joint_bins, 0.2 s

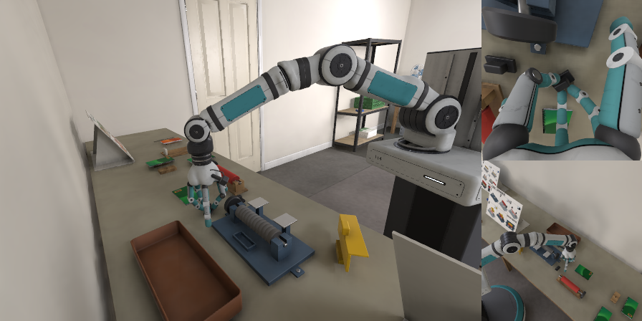R joints 10 58 58 0 64 15, 751 -117 30, -1 0 -100, 90 -43 -1, 21, tips 0 -18 145, 100 -33 139, 10 16 145, -11 15 146, -100 -33 139. Torso joints 606. Base. Camera 794 523 421, -23 -90 -36, -96 26 -6

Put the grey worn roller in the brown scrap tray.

128 123 130 128 130 126 43 128 126 129 132 126 124 129 129 128 126 130 128 124 127 124 128 128 128 128
